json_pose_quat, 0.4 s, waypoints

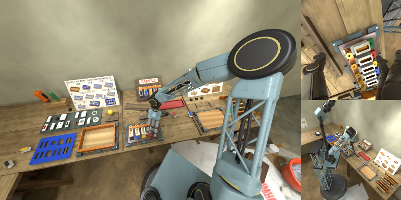R 322 439 84, -11 -4 -99, -92 -38 12, 152, tips 0 -90 177, 30 124 157, 0 88 179, -30 125 157. Base. Head 35 52. Camera 1 253 863, 50 35 -79, 58 -82 0
{"arm": {"position": [0.322, 0.439, 0.084], "rotation": [0.050, 0.829, -0.555, -0.034], "gripper": 0.152, "thumb": [0.000, -0.090, 0.177], "index": [0.030, 0.124, 0.157], "middle": [0.000, 0.088, 0.179], "ring": [-0.030, 0.125, 0.157]}, "base": [0.000, 0.000, 0.000], "head": [0.616, 0.909]}

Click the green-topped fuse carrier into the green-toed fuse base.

{"arm": {"position": [0.324, 0.438, 0.095], "gripper": 0.148, "thumb": [0.000, -0.086, 0.176], "index": [0.030, 0.125, 0.157], "middle": [0.000, 0.083, 0.178]}, "head": [0.613, 0.909]}
